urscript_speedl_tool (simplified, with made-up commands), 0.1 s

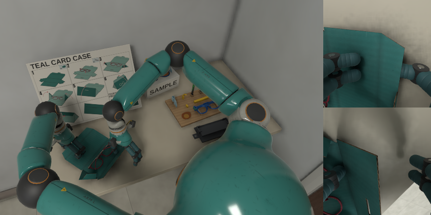R -116 824 451, 11 98 -17, 86 -18 -48, 88, tips 0 -53 145, 12 52 147, -12 52 147. L -330 843 473, 15 98 -10, -85 18 49, 40, tips 0 29 130, 12 -28 131, -12 -28 131. Base. Camera 852, 2 76 65, 100 -3 0

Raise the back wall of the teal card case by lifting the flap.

right: speedl(in_tool([0.000, 0.000, 0.000, 0.00, 0.00, 0.00]), a=5)
right: rq_move(53)
right: set_thumb([0.000, 0.000, 0.000])
right: set_index([0.000, 0.000, 0.000])
right: set_middle([0.000, 0.000, 0.000])
left: speedl(in_tool([-0.002, -0.039, -0.060, -0.10, 0.01, 0.01]), a=5)
left: rq_move(175)
left: set_thumb([0.000, 0.000, 0.000])
left: set_index([0.000, 0.000, 0.000])
left: set_middle([0.000, 0.000, 0.000])
set_base([0.000, 0.000, 0.00])
